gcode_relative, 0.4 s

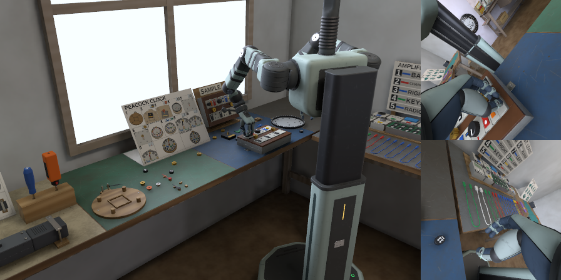R 410 -175 113, 0 1 -100, -53 -85 -1, 32, tips 13 17 105, 20 62 105, 6 61 105, -8 34 55. L 414 174 67, 0 0 -100, 93 36 0, 6, tips 17 -31 104, 20 -47 104, 5 -52 104, -9 -36 47. Base. Camera -1185 897 800, 87 -29 -40, -32 -95 -2

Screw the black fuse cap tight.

T1 G91 G1 X0.2 Y-0.1 Z-0.1 A0.0 B0.0 C0.0 S32.2
T2 G91 G1 X-0.6 Y-0.2 Z0.1 A-0.1 B0.2 C0.0 S10.3
T2 M100 (thumb) 8.9 14.0 5.2
T2 M100 (index) 1.0 -9.2 2.7
T2 M100 (middle) 0.0 -8.7 3.0
